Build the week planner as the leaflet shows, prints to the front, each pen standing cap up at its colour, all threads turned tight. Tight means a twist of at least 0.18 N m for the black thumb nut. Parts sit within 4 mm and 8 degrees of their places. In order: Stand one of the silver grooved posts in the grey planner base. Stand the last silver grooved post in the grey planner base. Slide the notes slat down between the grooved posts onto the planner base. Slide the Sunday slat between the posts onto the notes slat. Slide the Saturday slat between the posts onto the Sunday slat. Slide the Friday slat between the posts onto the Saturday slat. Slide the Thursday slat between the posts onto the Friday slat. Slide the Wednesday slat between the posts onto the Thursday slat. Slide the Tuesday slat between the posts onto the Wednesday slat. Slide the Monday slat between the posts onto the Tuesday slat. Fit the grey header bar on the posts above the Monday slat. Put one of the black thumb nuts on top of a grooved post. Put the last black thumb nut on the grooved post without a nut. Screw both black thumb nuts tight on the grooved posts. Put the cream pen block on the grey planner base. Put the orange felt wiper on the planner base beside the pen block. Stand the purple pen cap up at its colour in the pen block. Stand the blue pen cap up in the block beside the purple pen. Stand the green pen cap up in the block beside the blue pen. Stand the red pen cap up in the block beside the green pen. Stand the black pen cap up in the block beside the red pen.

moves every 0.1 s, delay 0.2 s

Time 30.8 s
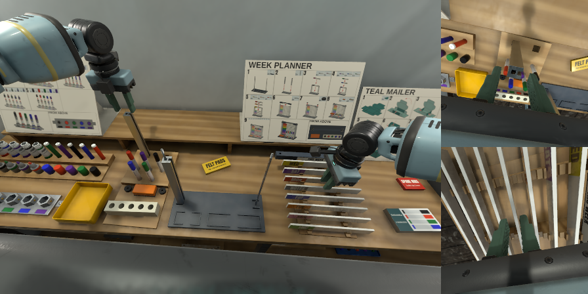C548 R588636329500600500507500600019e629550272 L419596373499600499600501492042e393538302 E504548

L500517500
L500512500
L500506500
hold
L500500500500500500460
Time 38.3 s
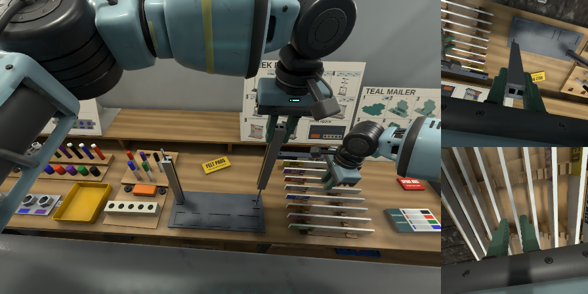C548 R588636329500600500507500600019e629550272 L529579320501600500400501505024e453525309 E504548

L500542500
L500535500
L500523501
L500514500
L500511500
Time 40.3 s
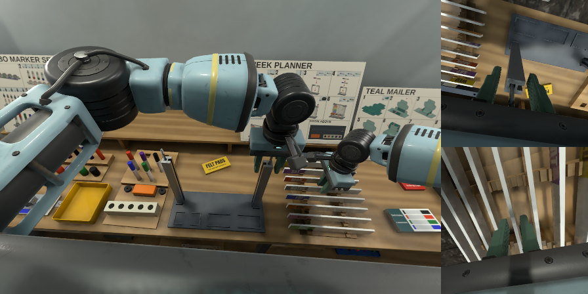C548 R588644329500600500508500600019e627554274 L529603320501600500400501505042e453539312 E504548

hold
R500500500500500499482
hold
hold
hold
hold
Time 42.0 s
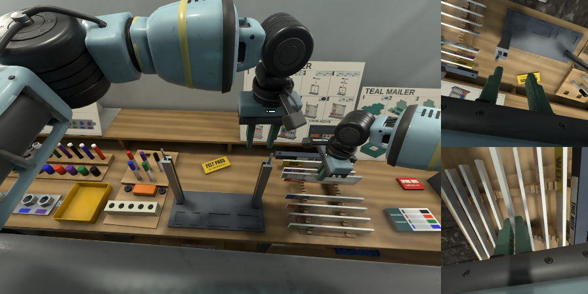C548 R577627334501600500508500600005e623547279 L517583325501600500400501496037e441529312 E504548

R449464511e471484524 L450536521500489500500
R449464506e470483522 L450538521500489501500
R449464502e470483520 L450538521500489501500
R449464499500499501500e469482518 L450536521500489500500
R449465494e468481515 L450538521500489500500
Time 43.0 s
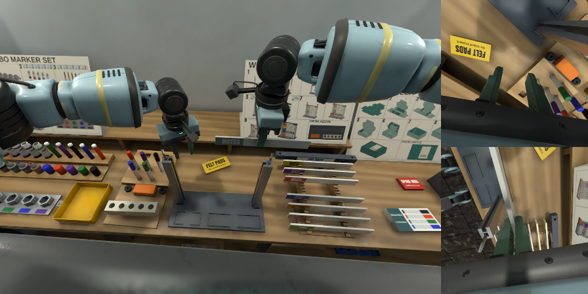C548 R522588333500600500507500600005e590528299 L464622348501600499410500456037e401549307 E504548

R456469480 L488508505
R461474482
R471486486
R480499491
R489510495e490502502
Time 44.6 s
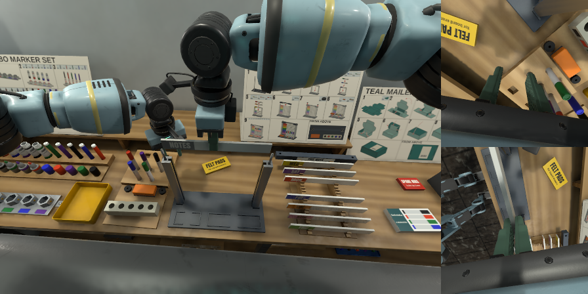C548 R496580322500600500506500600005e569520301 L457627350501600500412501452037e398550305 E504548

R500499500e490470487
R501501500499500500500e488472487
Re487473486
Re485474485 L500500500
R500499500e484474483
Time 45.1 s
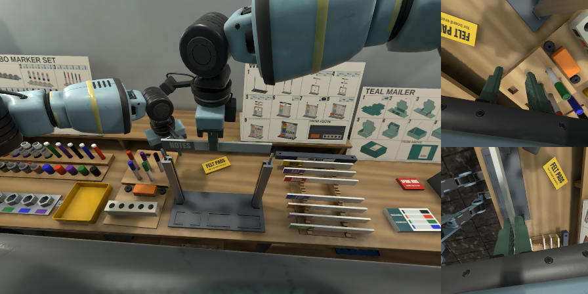C548 R496580322501600500506500600005e564505294 L457627350501600500412501452037e398551305 E504548

Re490486490
hold
hold
hold
hold
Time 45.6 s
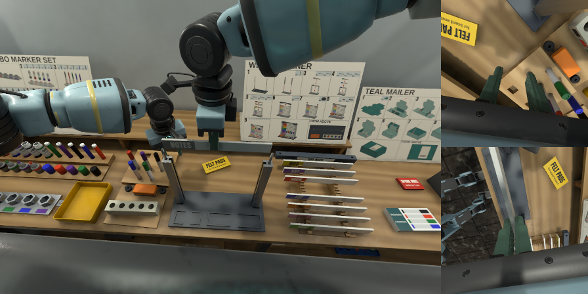C548 R496581323500600500506500600005e560499291 L457627351501600501412501452037e399551306 E504548

R500505501501500499500
R500512501
R500518501
R500519500e496507505
R500516500e496503502
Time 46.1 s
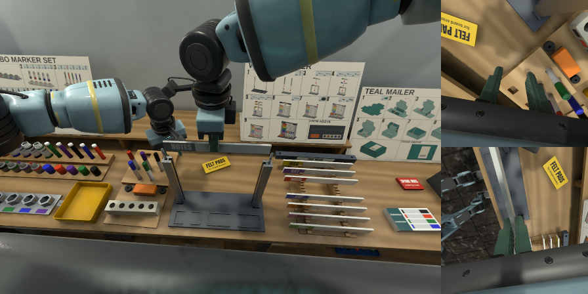C548 R496584323501600500506500600005e559501292 L457627351501600500412501452037e399551306 E504548

R500510500e497503502
R499503500 L500498501500500500500
hold
R500501500
hold
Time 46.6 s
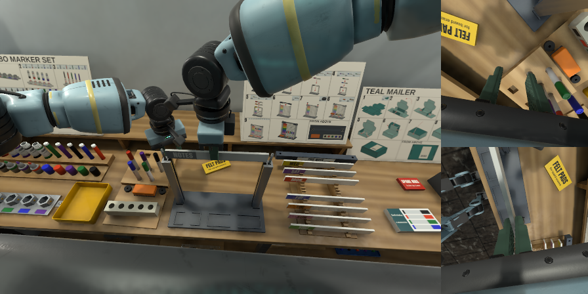C548 R496590322501600501506499600005e557502292 L457627351501600500412500452037e399550305 E504548

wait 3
R501501500
R501502500
R501504500500499501500
R500505500
R500505500500500500500
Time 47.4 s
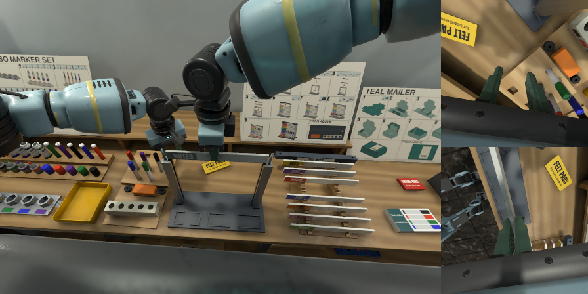C548 R496591322501600500506499600005e558502293 L457627350501600500412500452037e399550305 E504548

R500504500
R500505500
R500504500
R500502500
hold
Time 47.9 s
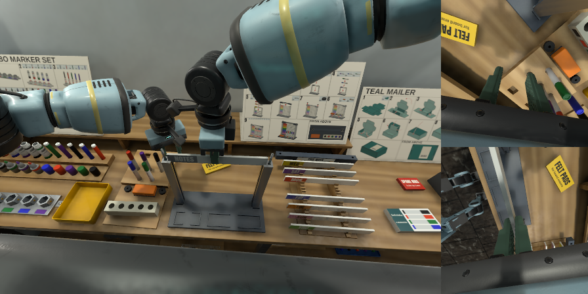C548 R496594322501600500506499600005e557504293 L457627350501600500412500452037e399550305 E504548

hold
R500506500
R500516500
R499527499
R499536500 L500500500
R499541500
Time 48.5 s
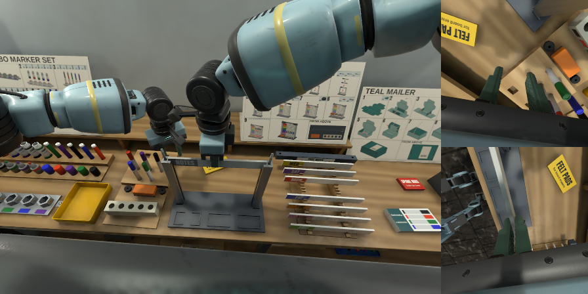C548 R496600322501600500506499600005e556507295 L457627350501600500412500452037e399550305 E504548

R500543499
R500542499
R499542499
R499543499
R499543499
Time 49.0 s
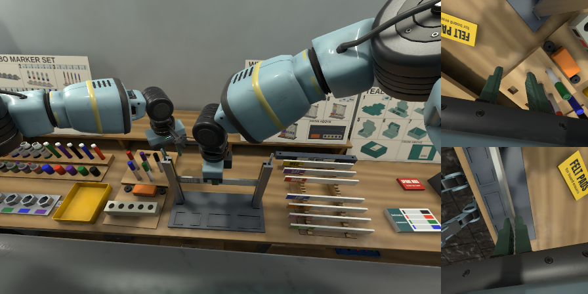C548 R496624322501600501506499600005e551521301 L457627350501600500412500452037e398550305 E504548

R499542499
R499541499
R499535499
R499525499
R499517499
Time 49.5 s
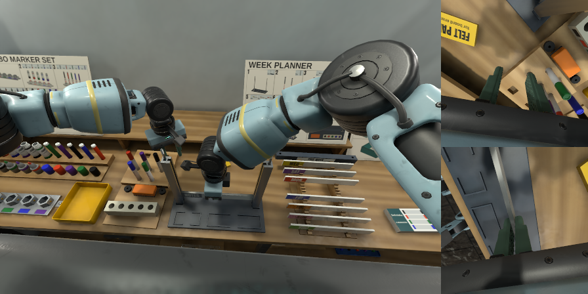C548 R496646323501600501506499600005e547538304 L457627350501600500412500452037e398550305 E504548

R499513500
R499508500
R499503500
hold
hold
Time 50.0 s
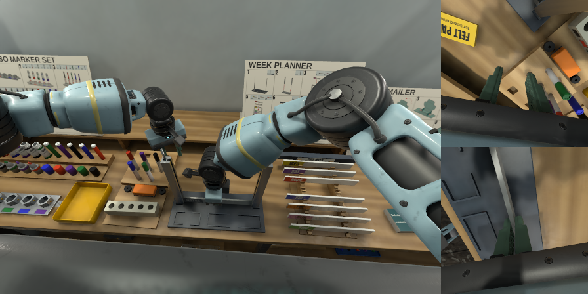C548 R496652323501600501506499600005e546543304 L457627350501600500412500452037e398550305 E504548

hold
R499500500500500500513
hold
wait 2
R501494500
R501484500e509493501
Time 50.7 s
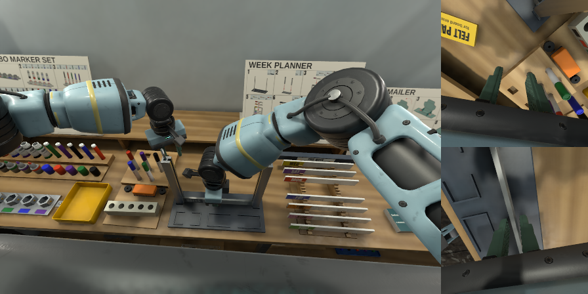C548 R496652323501600501506499600018e546543304 L457627350501600500412500452037e399550305 E504548

R502476497e518491502
R504473493e523490502
R510477483e527491502
R517484471e525488501
R525492460e528490500
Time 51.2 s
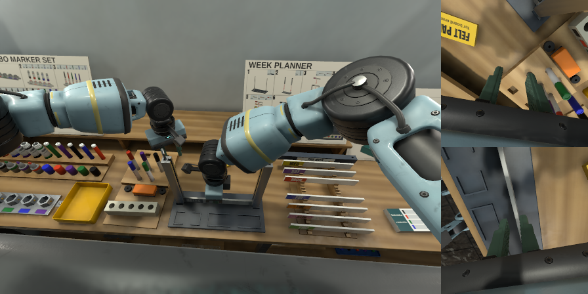C548 R497642320501600501506499600018e556538305 L457627350501600500412500452037e399550305 E504548

R531495453e531491498
R538495452499501500500e536492497
R545495456e545499495
R551496464e558509491
R557495474e572517483
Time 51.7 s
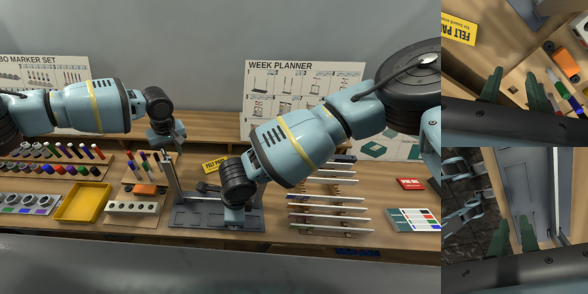C548 R514637297501600501507499600018e575535304 L457627351501600500412501452037e399551305 E504548

R561496486500500500500e574510474
R563497497e567496467
R562495509e564494458
R560496516e566510449
R560496523499501499500e561522443
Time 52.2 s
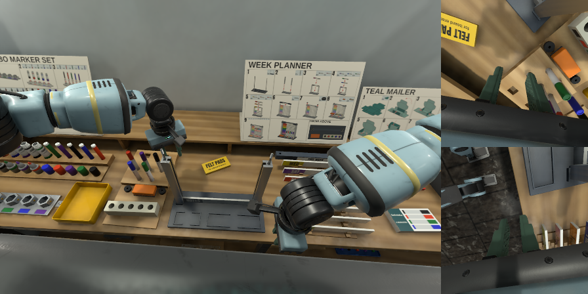C548 R545635289500600501507499600018e612537288 L457627351501600500412501452037e398550305 E504548

R559497527e548526444
R555498528e534518453
R549500525e520507467
R538506520e510503482
R525514514e504503494
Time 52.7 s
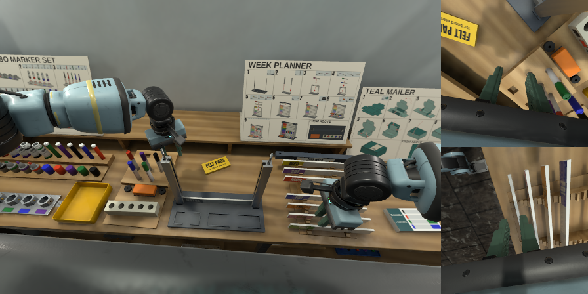C548 R576633301500600500507500600018e635547262 L457627351501600500412501452037e398551305 E504548

R513520507
R505518503
R500511501
hold
R500502500
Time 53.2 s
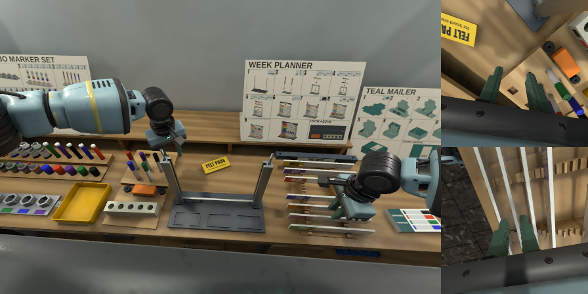C548 R586640306500600500507500600018e636549261 L457626350501600500412501452037e398550305 E504548

hold
R500500500
R501502500
R502507500501501500500
R502514499
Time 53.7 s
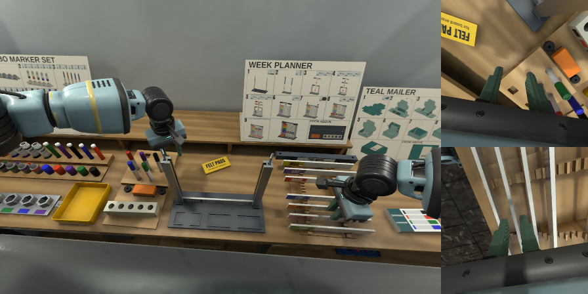C548 R586641306500600500507500600018e635549261 L457627350501600500412500452037e398550305 E504548

R502517500e499512500
R501517500e499513500
R500514500
R499509500
R500504500
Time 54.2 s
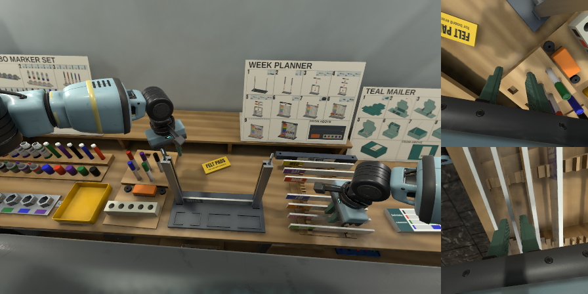C548 R587649306501600500508500600018e635555262 L457627350501600500412500452037e398550305 E504548

hold
hold
R500500500500500500482
hold
hold
hold
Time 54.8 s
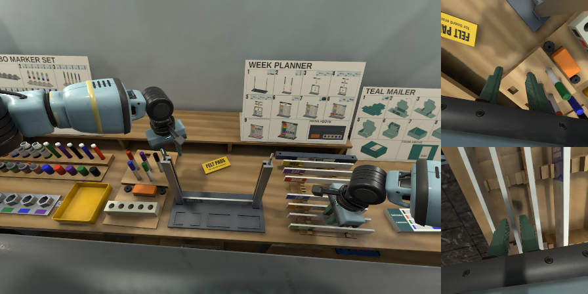C548 R587651306500600501508499600010e635555262 L457627350501600500412500452037e398550305 E504548

hold
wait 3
R500490500
R499480500
R494472499
R486467496
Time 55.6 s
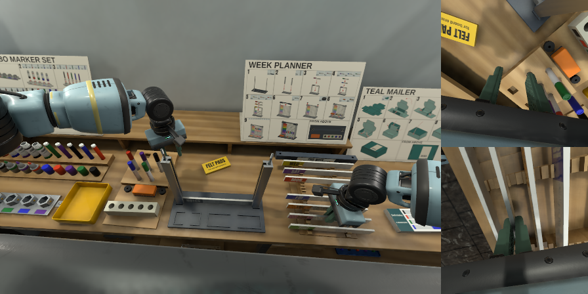C548 R587648306500600501508499600005e635553261 L457627350501600500412500452037e398550305 E504548

R472465493
R460467489e492488516
R452468488e486487525
R449467488e481486530
R448467490e475485535
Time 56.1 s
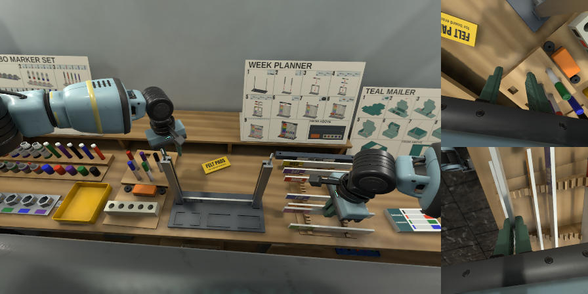C548 R573630302501600501508499600005e633547266 L457627350501600500412500452037e398550305 E504548

R448466493499499501500e470484536
R448465497e465482536
R448464502e461479535
R449465506e458479532
R450464510
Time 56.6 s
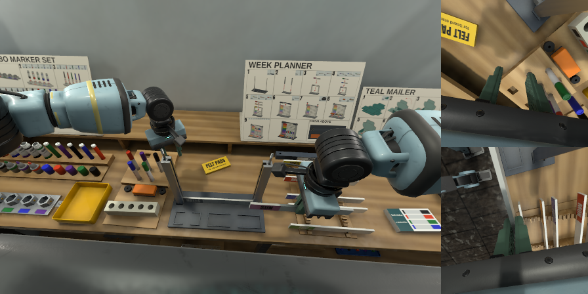C548 R545612299500600501507499600005e615538286 L457627351501600500412500452037e399550305 E504548

R451464516
R453465519500499500500
R454465523
R455466527e456482511
R460469529e459485508
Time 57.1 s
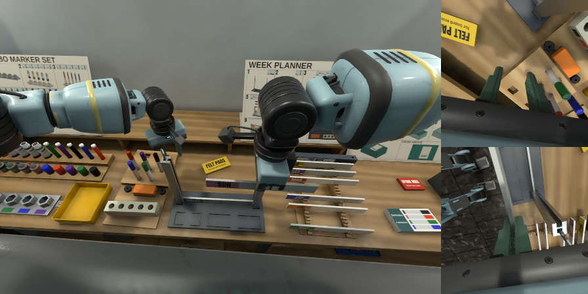C548 R518592307501600500507500600005e590527298 L457627350500600500412500452037e398550305 E504548

R465472528e463489506
R474486522e472496505
R482497516
R490509510
R496516505
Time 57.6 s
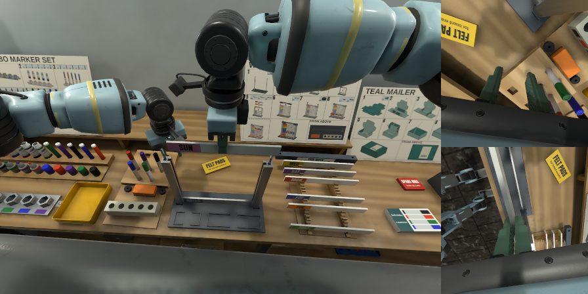C548 R499579320501600500507500600005e572523301 L457627350501600500412500452037e399550305 E504548

R499516501
R500513500
R500511500
R500510500
R500510500
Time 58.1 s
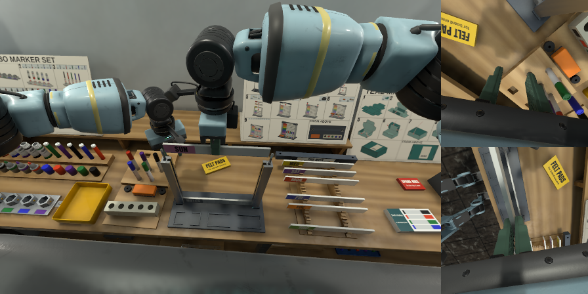C548 R497586322500600501507499600005e571527303 L457627350501600500412500452037e398550305 E504548

R500510500
R500506500
hold
hold
Re500496499
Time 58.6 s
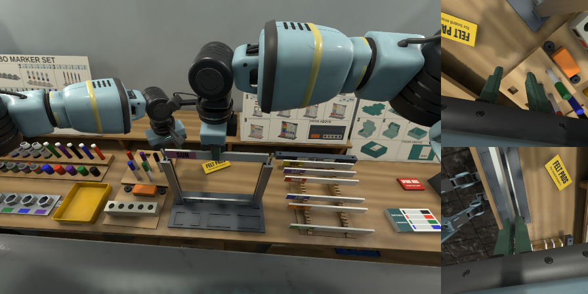C548 R497590322500600501507499600005e571529303 L457627350501600500412500452037e398550305 E504548

Re498485496
R500500500500499500500e495474493
R500500500e493471492
Re491471491
R501500500e489472490
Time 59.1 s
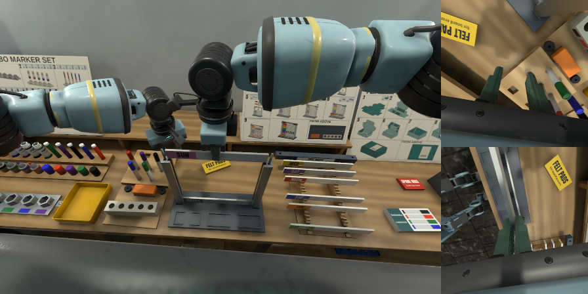C548 R497590323500600501506499600005e569521301 L457627351501600500412501452037e399551305 E504548

Re488472488
Re490480491
hold
hold
hold
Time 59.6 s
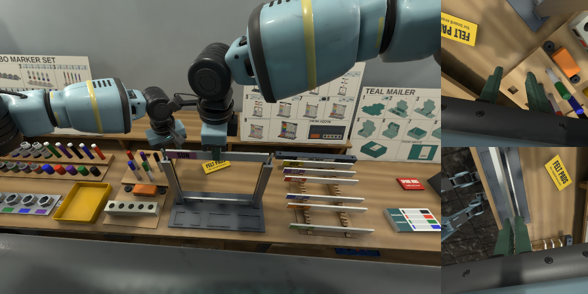C548 R497590322500600501506499600005e564509297 L457627350501600500412500452037e399551305 E504548

hold
hold
hold
R499501500
R499503500499501500500
R499504500
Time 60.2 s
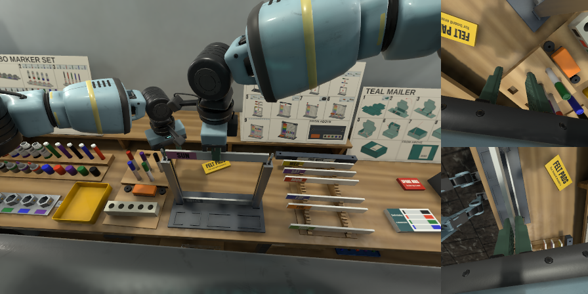C548 R497590322500600501506499600005e564509296 L457627350501600500412500452037e398550305 E504548

R500505500500500500500
R500505500
R500506499
R500506500
R500504500
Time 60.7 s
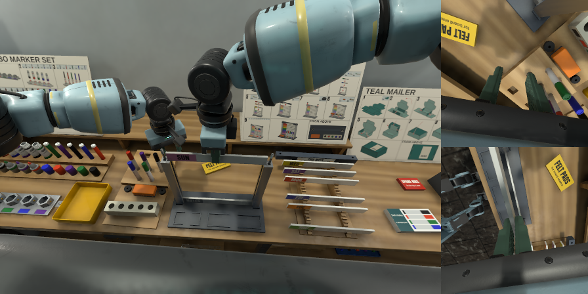C548 R497593322500600500506500600005e564511297 L457627350501600500412500452037e398550305 E504548

hold
hold
R500500500
R500507500
R500518500
R500530500
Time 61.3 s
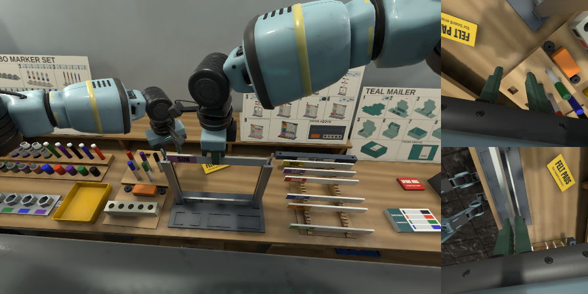C548 R497595322500600500506500600005e563512298 L457627350501600500412500452037e398550305 E504548

R500539500
R500543500
R500544500
R500544500
R500543500
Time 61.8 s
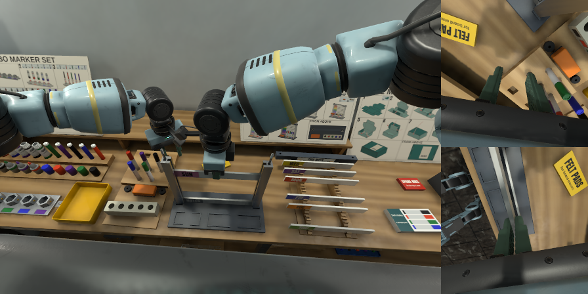C548 R497616322500600500506500600005e560524302 L457627350501600500412500452037e398550305 E504548

R500543500
R500543500
R500536500
R500526500
R500517500
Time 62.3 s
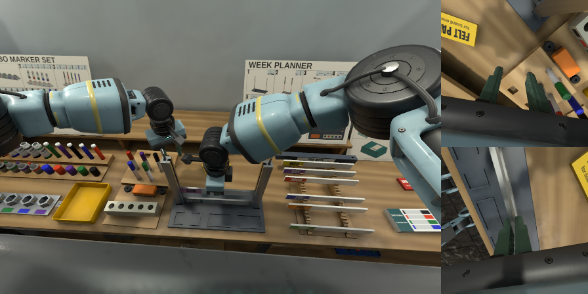C548 R497639323501600500506500600005e556540305 L457627350501600500412500452037e398550305 E504548

R500513500
R500508500
hold
hold
R500500500500500500513
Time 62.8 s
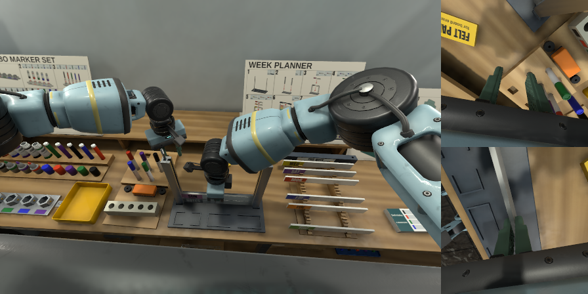C548 R497645323501600500506500600005e555544305 L457627350501600500412500452037e398550305 E504548

hold
hold
hold
R500498500
R500488500
R500475500
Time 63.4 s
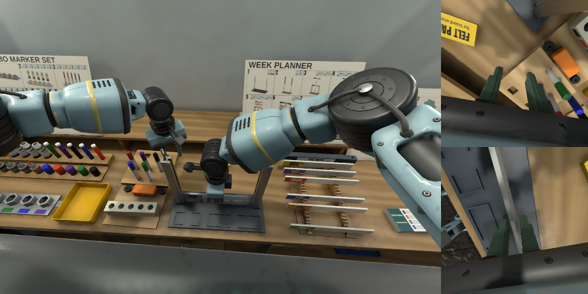C548 R497645323501600500506500600018e555544305 L457627350501600500412500452037e398550305 E504548

R500461500e507471497
R502450500e510464495
R507442505e517463494
R514443509e524467493
R526453515e529475492
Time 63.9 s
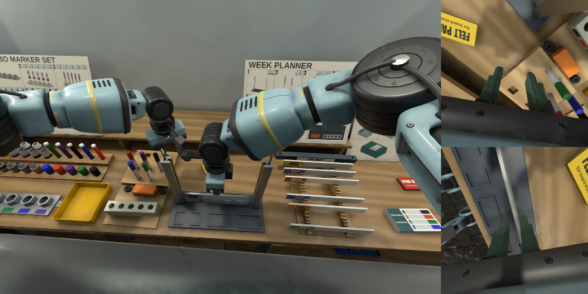C548 R498626323500600501506499600018e561529304 L457627351501600500412501452037e399550305 E504548

R536465521e534483492
R546482528e537495493
R554496533e537505495
R557502535500501500500e536508494
R558508533e533512494
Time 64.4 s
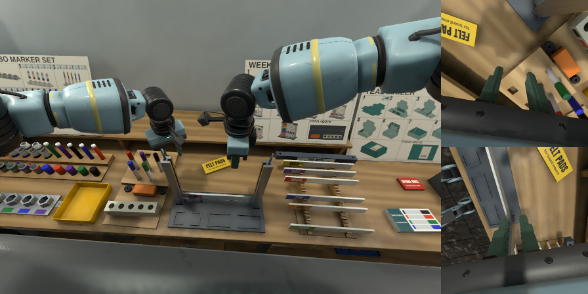C548 R516607334500600500506500600018e580522300 L457627350501600500412500452037e399550305 E504548

R559509529e532512493
R562509524e532510490
R564510515e534510487
R565508508e540513482
R566510498501501499500e543516478
